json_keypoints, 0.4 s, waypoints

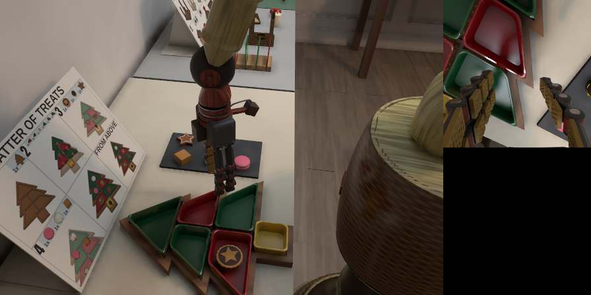R 469 131 880, -3 -2 -100, 74 -67 -1, 60. Camera 226 685 1481, 30 -70 -65, -92 -40 1
{"arm": {"points": [472.9, 133.5, 999.4, 439.0, 158.2, 880.1, 498.7, 104.6, 879.0]}}

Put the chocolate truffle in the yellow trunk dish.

{"arm": {"points": [553.1, 12.9, 986.0, 512.9, 26.3, 866.7, 582.2, -14.1, 865.8]}}
